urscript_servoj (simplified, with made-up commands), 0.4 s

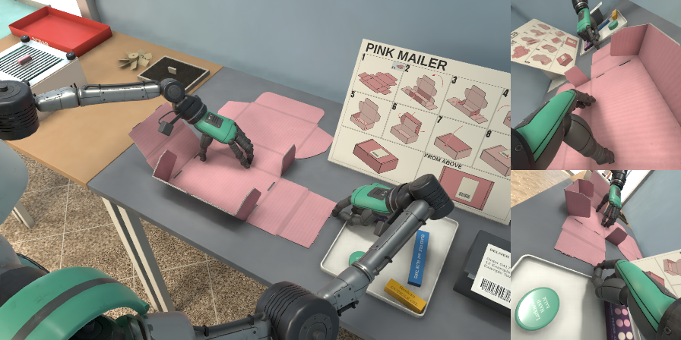R joints 64 33 -15 43 73 -93 -84, 612 -352 6, 2 7 -100, 29 95 7, 0, tips 33 78 95, 28 104 124, 5 40 64, -10 38 59, -22 37 54. L joints 93 22 -95 61 114 -48 -45, 628 15 15, 2 -3 -100, -31 95 -3, 96, tips 15 11 122, 21 -105 124, 4 -106 126, -13 -107 122, -28 -104 102. Torso joints 195. Base. Camera 30 -494 783, 57 40 -72, 53 -85 -5
right: servoj([1.1206, 0.5726, -0.2684, 0.7446, 1.2729, -1.6215, -1.4708])
right: rq_move(255)
right: set_thumb([0.033, 0.078, 0.095])
right: set_index([0.028, 0.104, 0.124])
right: set_middle([0.005, 0.040, 0.064])
right: set_ring([-0.010, 0.038, 0.059])
right: set_little([-0.022, 0.037, 0.054])
left: servoj([1.6202, 0.3892, -1.6629, 1.0629, 1.9917, -0.8426, -0.7915])
left: rq_move(0)
left: set_thumb([0.015, 0.011, 0.122])
left: set_index([0.021, -0.105, 0.124])
left: set_middle([0.004, -0.106, 0.126])
left: set_ring([-0.013, -0.107, 0.122])
left: set_little([-0.028, -0.104, 0.102])
set_torso([0.195])
set_base([0.000, 0.000, 0.0000])

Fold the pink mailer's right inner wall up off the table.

right: servoj([1.1547, 0.5437, -0.1927, 0.5618, 1.3672, -1.6268, -1.6177])
right: set_thumb([0.033, 0.079, 0.094])
right: set_index([0.030, 0.117, 0.119])
right: set_ring([-0.010, 0.038, 0.058])
left: servoj([1.5988, 0.3640, -1.6687, 1.0186, 1.9968, -0.8580, -0.8144])
left: set_thumb([0.016, 0.007, 0.123])
left: set_index([0.022, -0.106, 0.124])
left: set_middle([0.005, -0.110, 0.126])
left: set_ring([-0.013, -0.107, 0.121])
left: set_little([-0.028, -0.105, 0.102])
set_torso([0.194])
set_base([0.000, 0.000, 0.0001])
